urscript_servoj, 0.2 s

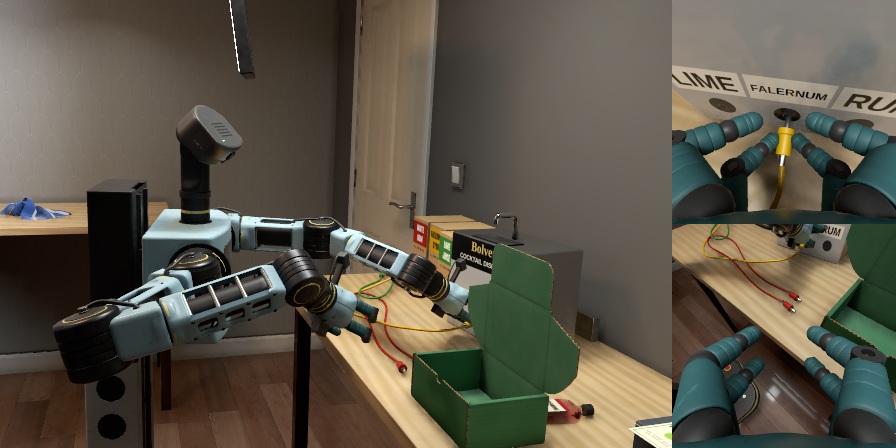R joints 98 122 -80 138 -47 59 -130, 352 -287 154, 51 64 -57, 79 -62 0, 44, tips 19 -30 131, 19 30 131, -19 30 131, -19 -30 131. L joints 91 -5 -97 54 -142 83 2, 687 25 64, 74 38 -56, 46 -89 0, 34, tips 19 25 110, 19 -25 109, -19 -12 132, -19 15 131. Torso joints 604. Base. Camera 168 -1393 546, 13 97 -18, 99 -12 4
servoj([1.7165, 2.1237, -1.4032, 2.4007, -0.8280, 1.0375, -2.2732]) # right
rq_move(156) # right
set_thumb([0.019, -0.030, 0.131]) # right
set_index([0.019, 0.030, 0.131]) # right
set_middle([-0.019, 0.030, 0.131]) # right
set_ring([-0.019, -0.030, 0.131]) # right
servoj([1.5808, -0.0812, -1.6855, 0.9392, -2.4761, 1.4565, 0.0283]) # left
rq_move(179) # left
set_thumb([0.019, 0.025, 0.110]) # left
set_index([0.019, -0.025, 0.109]) # left
set_middle([-0.019, -0.012, 0.132]) # left
set_ring([-0.019, 0.015, 0.131]) # left
set_torso([0.604])
set_base([0.000, 0.000, 0.0000])

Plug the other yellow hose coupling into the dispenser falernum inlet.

servoj([1.7155, 2.1212, -1.4032, 2.4000, -0.8294, 1.0365, -2.2717]) # right
rq_move(155) # right
set_thumb([0.019, -0.031, 0.131]) # right
set_index([0.019, 0.030, 0.132]) # right
set_middle([-0.019, 0.030, 0.132]) # right
set_ring([-0.019, -0.030, 0.132]) # right
servoj([1.5800, -0.0757, -1.6891, 0.9554, -2.4825, 1.4648, 0.0426]) # left
set_middle([-0.019, 0.002, 0.126]) # left
set_ring([-0.019, 0.004, 0.128]) # left
set_base([0.000, 0.000, 0.0001])
